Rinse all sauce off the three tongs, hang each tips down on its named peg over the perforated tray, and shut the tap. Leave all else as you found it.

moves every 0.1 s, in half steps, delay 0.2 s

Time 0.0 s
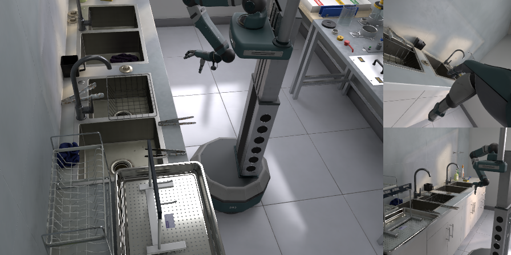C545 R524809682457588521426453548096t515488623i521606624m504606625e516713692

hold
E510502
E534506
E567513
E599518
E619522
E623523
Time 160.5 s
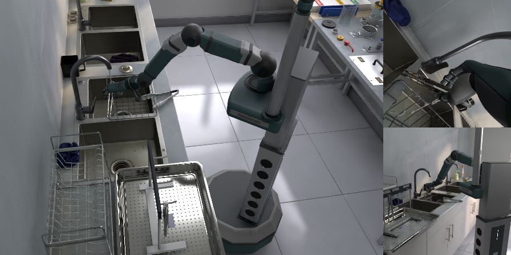C545 R417818612461587529408464485019t516527625i524560626m507562626e517711596

R501498504510496503500
R503498503
R503498503502498499500
R501498502502498499500
hold
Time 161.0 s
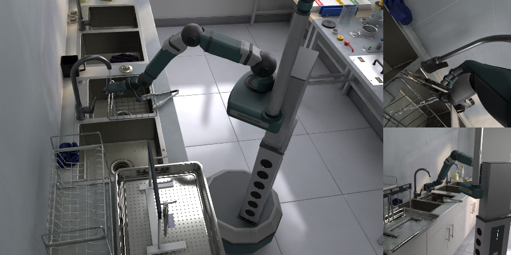C545 R417817612460586532409464481019t516527625i524560626m507562626e517711596

R500498500502498501500
R498498499
R498498501502500501500
R498498501502500501500
R500498500502498501500
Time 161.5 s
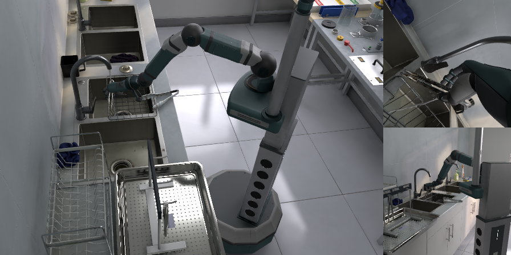C545 R417817613460585533409465479019t516527625i524560626m507562626e517711596

R502498501
R501498502502500501500
R504498501503498497500
R512496493508494488500
R524492488512488479500
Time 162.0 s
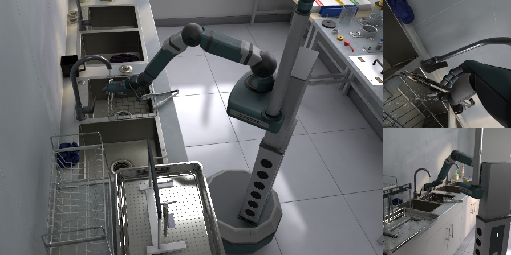C545 R417817613459585534409465478019t516527625i524560626m507562626e517711596

R548486499518488487500
R564482510525488501500
R555480505535480510500
R535478493546474515500
R519480485551474519500
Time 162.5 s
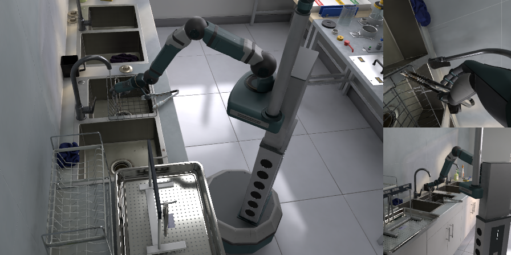C545 R428813613461580545410477463019t516527625i524560626m507562626e520702596

R509480484551474519500
R500486485553478519500
R492490485553480519500
R485494485555482520500
R480494490553486519500
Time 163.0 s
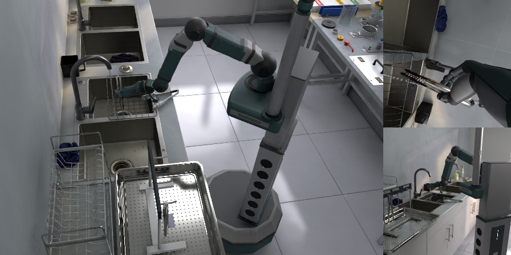C545 R430807610437544564425488434019t516527625i524560626m507562626e520702593

R473494509538494513500
R467490528521500508500
R470488533508504502500
R477490529502504501500
R489494516
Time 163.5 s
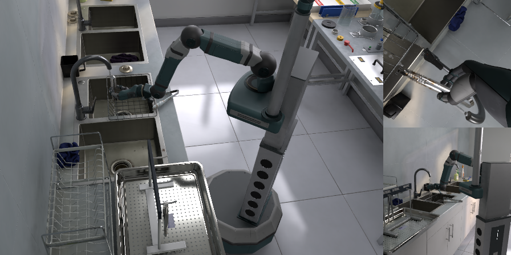C545 R423803612429513569431504428019t516527625i524560626m507562626e516711592

hold
R500500500
hold
hold
hold
